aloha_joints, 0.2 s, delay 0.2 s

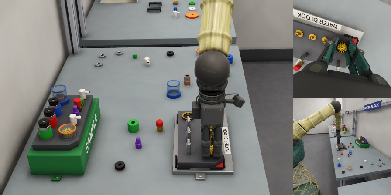R joints 122 6 40 92 -49 -50 82, 766 47 916, 0 0 -100, 45 89 0, 33. Torso joints 639. Camera 1275 919 1684, -31 -80 -52, -92 39 -5
[2.123, 0.109, 0.690, 1.605, -0.860, -0.879, 1.438, 0.30, 0.639]

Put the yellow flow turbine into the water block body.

[2.152, 0.133, 0.707, 1.624, -0.858, -0.907, 1.437, 0.30, 0.640]
